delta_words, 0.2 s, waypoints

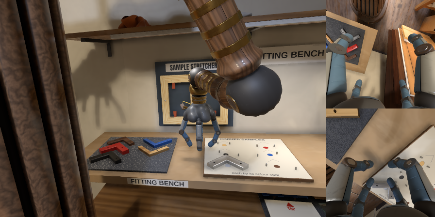R 134 389 861, 0 100 0, 98 0 -19, 64, tips 0 -42 179, 42 1 178, 0 42 179, -42 0 179. L -531 122 905, 0 100 0, -60 0 -80, 195, tips 0 110 179, 110 0 179, 0 -110 179, -110 0 179. Base. Camera 465, -2 25 97, 100 7 0

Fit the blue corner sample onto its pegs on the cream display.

R left 40 down 1 away 31 tipaway 0i500500500m500500500r500500500 L right 0 tipaway 0 B500500500
